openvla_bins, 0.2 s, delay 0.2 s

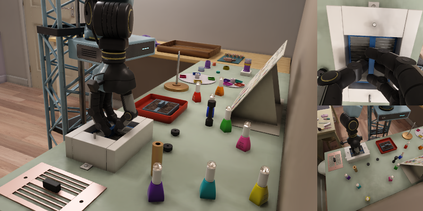R -123 54 773, -6 93 36, -90 -20 38, 11, tips 0 -15 175, 30 -1 174, 0 19 178, -30 4 175. Camera 407, 6 -93 -36

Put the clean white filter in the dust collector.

128 117 123 128 121 125 45 128 129 128 128 137 129 128 127 128 128 130 129
